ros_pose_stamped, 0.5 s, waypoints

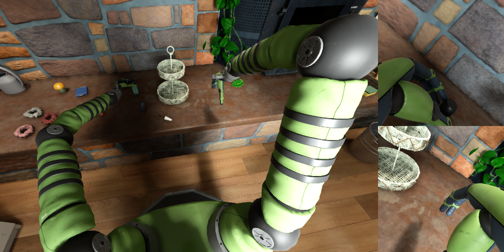R 665 -277 204, 0 0 -100, 100 0 0, 118, tips 15 -28 141, 23 110 144, 6 110 144. L 984 219 97, 60 -70 -39, -76 -65 0, 51, tips 15 -8 146, 23 -74 144, 6 -74 143. Camera 47 -12 762, 61 -10 -79, -17 -99 0
right_pose: {position: {x: 0.6646, y: -0.2774, z: 0.2041}, orientation: {x: -0.707, y: -0.707, z: 0.001, w: 0.001}}
right_gripper: {position: 0.1181}
right_thumb: {thumb_x: 0.0151, thumb_y: -0.0277, thumb_z: 0.1408}
right_index: {index_x: 0.0232, index_y: 0.1102, index_z: 0.1438}
right_middle: {middle_x: 0.0062, middle_y: 0.1104, middle_z: 0.1438}
left_pose: {position: {x: 0.9838, y: 0.2192, z: 0.0969}, orientation: {x: 0.758, y: -0.347, z: 0.502, w: 0.231}}
left_gripper: {position: 0.0507}
left_thumb: {thumb_x: 0.0151, thumb_y: -0.0080, thumb_z: 0.1462}
left_index: {index_x: 0.0231, index_y: -0.0735, index_z: 0.1436}
left_middle: {middle_x: 0.0063, middle_y: -0.0739, middle_z: 0.1435}

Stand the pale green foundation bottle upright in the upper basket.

right_pose: {position: {x: 0.6643, y: -0.2776, z: 0.2037}, orientation: {x: -0.707, y: -0.707, z: 0.001, w: 0.001}}
left_pose: {position: {x: 0.9837, y: 0.2181, z: 0.0963}, orientation: {x: 0.758, y: -0.347, z: 0.502, w: 0.231}}
left_gripper: {position: 0.0396}
left_thumb: {thumb_x: 0.0151, thumb_y: -0.0136, thumb_z: 0.1462}
left_index: {index_x: 0.0231, index_y: -0.0675, index_z: 0.1436}
left_middle: {middle_x: 0.0063, middle_y: -0.0676, middle_z: 0.1435}
